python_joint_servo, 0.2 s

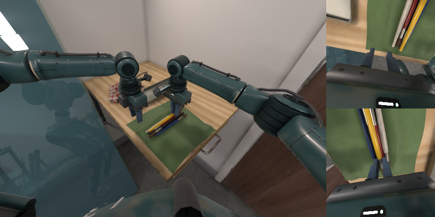R joints 80 4 -77 65 76 -97 -81, 525 16 862, -1 -1 -100, 63 77 -1, 12. L joints 102 41 -103 105 97 -83 22, 447 164 892, 0 0 -100, -64 -77 0, 34. Torso joints 315. Base. Head 8 42. Camera 112 12 1250, 74 10 -67, 14 -99 0
right.servo_j([1.397, 0.065, -1.347, 1.132, 1.325, -1.693, -1.422])
right.gripper.move(0.012)
left.servo_j([1.777, 0.717, -1.802, 1.833, 1.700, -1.445, 0.389])
left.gripper.move(0.034)
torso.move(0.315)
base.move(0.000, 0.000, 0.000)
head.move(0.139, 0.731)

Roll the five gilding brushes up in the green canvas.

right.gripper.move(0.009)
left.gripper.move(0.031)
